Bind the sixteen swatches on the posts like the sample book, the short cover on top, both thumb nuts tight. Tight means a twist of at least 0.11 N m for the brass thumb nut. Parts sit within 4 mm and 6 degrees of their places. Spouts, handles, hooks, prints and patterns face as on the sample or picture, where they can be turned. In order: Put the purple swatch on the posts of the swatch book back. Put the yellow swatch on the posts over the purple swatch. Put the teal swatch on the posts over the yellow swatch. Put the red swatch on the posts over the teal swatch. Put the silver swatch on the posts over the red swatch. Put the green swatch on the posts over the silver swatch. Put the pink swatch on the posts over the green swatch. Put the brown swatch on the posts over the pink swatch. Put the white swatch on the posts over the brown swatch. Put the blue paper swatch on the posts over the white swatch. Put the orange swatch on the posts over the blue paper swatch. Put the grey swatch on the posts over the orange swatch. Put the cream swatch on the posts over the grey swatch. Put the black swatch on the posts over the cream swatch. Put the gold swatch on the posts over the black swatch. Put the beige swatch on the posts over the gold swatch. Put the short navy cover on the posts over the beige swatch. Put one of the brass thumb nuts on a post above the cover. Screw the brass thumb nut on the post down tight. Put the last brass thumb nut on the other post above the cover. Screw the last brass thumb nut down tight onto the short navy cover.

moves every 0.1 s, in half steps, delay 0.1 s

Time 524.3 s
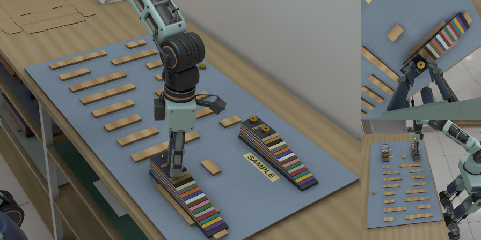C537 R512701483500600500512500401032e458587535

R501474510500494500500
R504482530501478498500
R507494554501460498500
R512500584499440497500
R516502609500422496500
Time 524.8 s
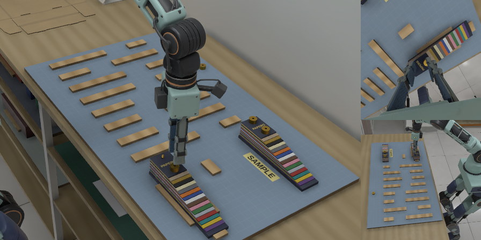C537 R513696489501600501528500404032e454583537

R516500618499414493500
R517500620499412493500
R517500620498412495500
R519500621497412494500e479496527
R518500623498410492500e480500528
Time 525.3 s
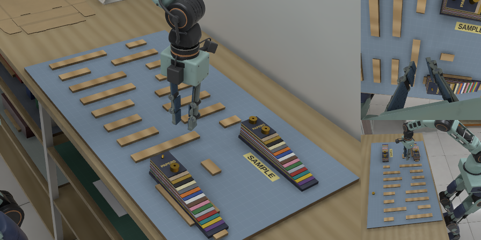C537 R518696521506600502589496454032e446578545

R517500620496412491500e486502522
R519502621496412491500
R519500621493412492500
R517500620493412492500
R518502623491410491500
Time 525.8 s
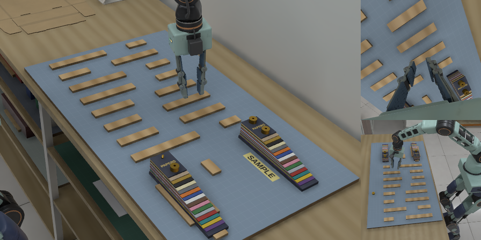C537 R523696555511599504592488538032e442579552

R519502621491410491500
R518502623492410489500
R516506622491410488500
R517514620488414489500
R517524616488418489500
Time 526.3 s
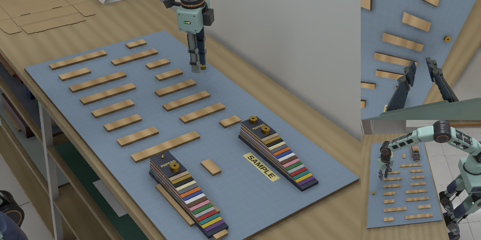C537 R528697589516598506529489595032e444587559

R516532602490426490500
R511532576493444492500
R506528548497466494500
R505518525499484497500
R502510508501494498500
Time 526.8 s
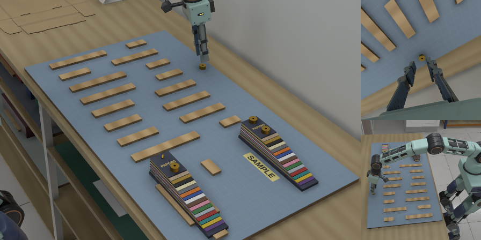C537 R532704613520598507470499595032e448604566

hold
hold
hold
R500500500
R500500500
R503502499
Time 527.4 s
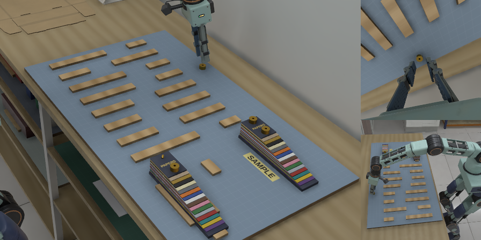C537 R532705614521597508467499594032e448605566

R503508499500502500500
R505516498
R505524498
R503526499
R500526500
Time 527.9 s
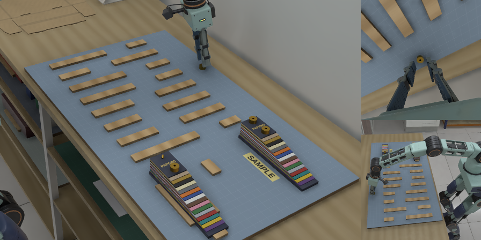C537 R533710614521598508468499595032e450607566

R500518500
R502510501
hold
hold
R498500499500500500484
hold
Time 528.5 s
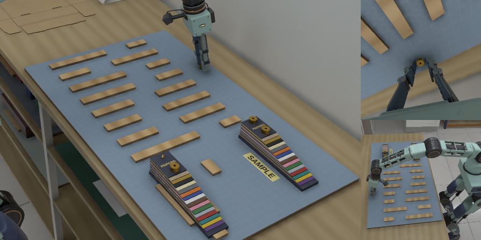C537 R533713614521597508468499595032e450610566

R500500500
hold
hold
hold
R500492500500500500495
R500482500
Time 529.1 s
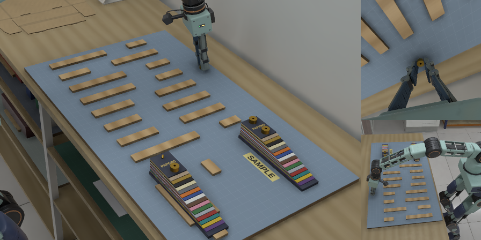C537 R533713614521597508468499595019e450610566

R499458497
R499436490497494501500
R494426469495482502500
R489432444493468505500
R482452415490450506500e497426451
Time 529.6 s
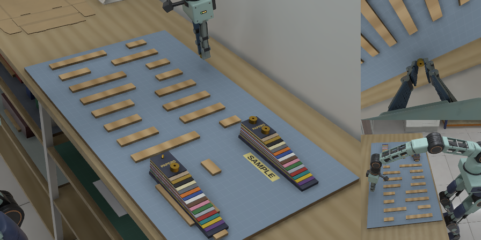C537 R533700611520598507462501593019e448600564

R476476392489434508500e501430439
R474492384488426509500e509440428
R475498378488424509500e514450423
R473500377491422509500e514458419
R473500377493422510500
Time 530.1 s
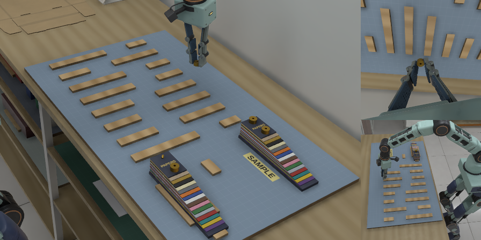C537 R527693582510599507416505554019e449582546

R474500379494424508500
R473500377495422509500
R472500378499422511500
R474500379501422510500
R474500379502422508500
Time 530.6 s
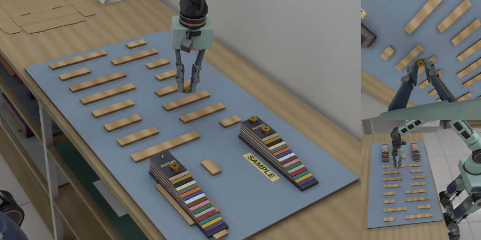C537 R519693549498600506402499482019e451574523

R473498377504422509500
R474500379506422510500
R472502378507422508500
R473500381509424509500
R476500389510430510500
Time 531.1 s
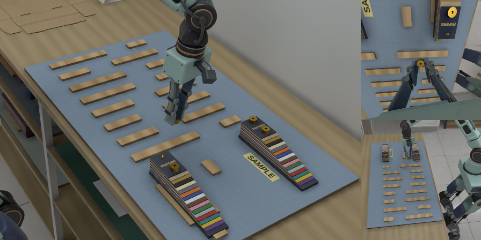C537 R511694515487599505440496420019e451572500

R482504411510444507500
R488508434507458504500
R492514464504476502500e503512470
R498518487e505512478
R500514496499498502500e505510487
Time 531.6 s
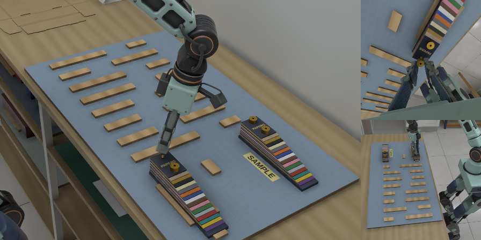C537 R506695493479598505482501402019e450575485

R500508500e503508490
Re499502493
hold
hold
hold
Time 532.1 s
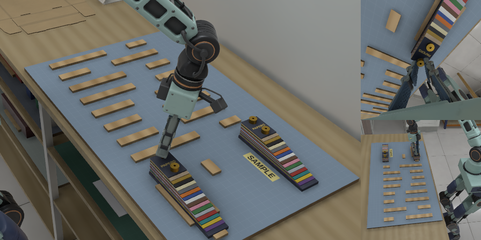C537 R506697493479598504483500401019e451577483

R500502500
R500506500501500498500
R500508500
R500508500
R498508499
R500500500
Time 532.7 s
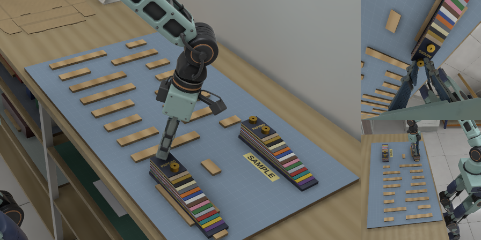C537 R507698493479598504483501401019e452577483

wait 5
R498498499
hold
R500496500498498499500
R500496500
R500496500499500502500
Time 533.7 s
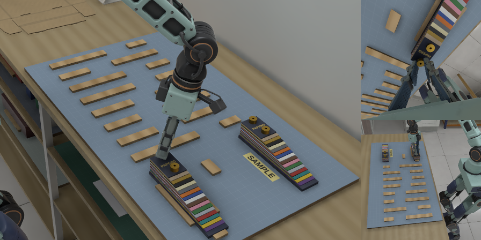C537 R506698493480598504484500401019e451577483

hold
hold
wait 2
R500502500501500498500
R500506500
R500506500
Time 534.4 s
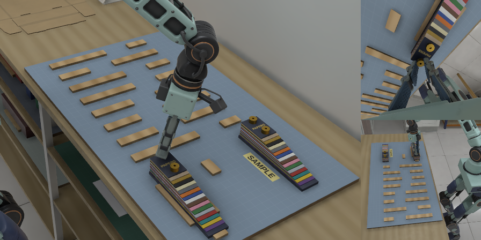C537 R506698493479598504484500401019e451577483

R500506500
R500506500
R500510500
R500500500
R500494500
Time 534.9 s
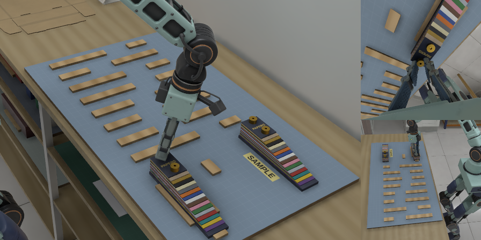C537 R506699493479598504483501401019e452577483

hold
hold
hold
hold
hold
